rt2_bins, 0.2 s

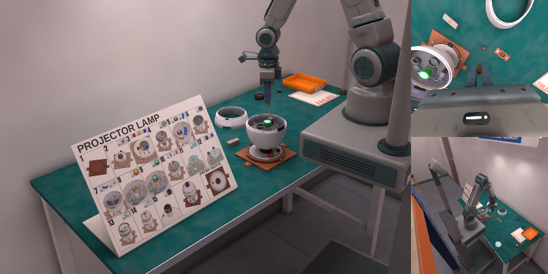R 418 23 146, 0 0 -100, 52 -85 0, 11. Base. Camera -411 1208 790, 61 -63 -48, -74 -67 -5

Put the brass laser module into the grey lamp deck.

0 112 164 149 128 126 176 255 128 128 128
